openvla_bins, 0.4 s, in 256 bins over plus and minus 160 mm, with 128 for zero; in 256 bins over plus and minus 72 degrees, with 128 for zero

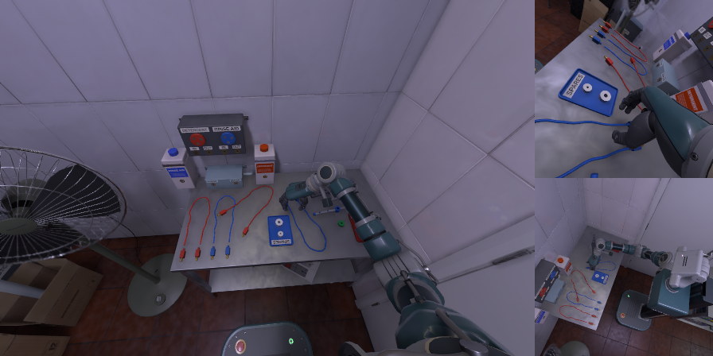R 106 120 731, 1 68 73, -99 -7 7, 43, tips 15 18 125, 24 76 125, 6 76 126, -10 40 66, -22 39 59. Base. Camera 679, 0 -67 -74

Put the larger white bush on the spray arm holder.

89 153 112 128 128 128 113 128 128 128 128 128 128 128 128 128 128 128 128 128 128 128 128 128 128
